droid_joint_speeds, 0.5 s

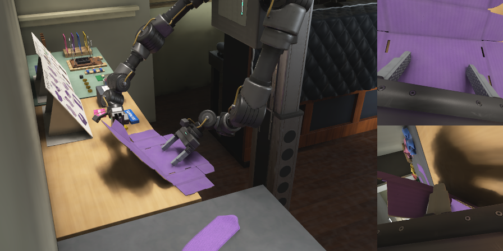R joints 49 14 -95 35 -16 48 126, 569 -53 862, 7 90 -42, -2 -42 -91, 0. L joints 22 6 -112 71 70 -56 48, 405 39 799, 81 -2 -59, -2 -100 0, 108. Torso joints 929. Base. Camera 832 1291 1650, -33 -81 -48, -92 38 -1

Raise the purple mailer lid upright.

[0.25, 0.02, -0.27, 0.19, -0.47, 0.12, 0.18, 1.00, 0.00, 0.00, 0.00, 0.00, 0.01, 0.00, -0.01, 0.02, 0.000, 0.000, 0.000, 0.000]
